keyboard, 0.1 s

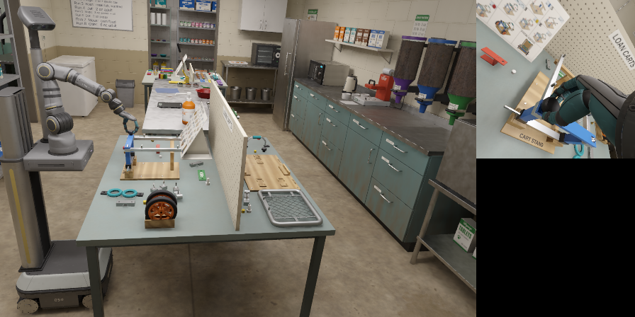R -541 623 1783, -1 100 0, 100 1 0, 28, tips 12 19 105, 18 59 105, 3 59 105. Base. Camera 831, 3 38 92, 100 -8 0

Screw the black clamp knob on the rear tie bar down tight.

> s1 e12 x15
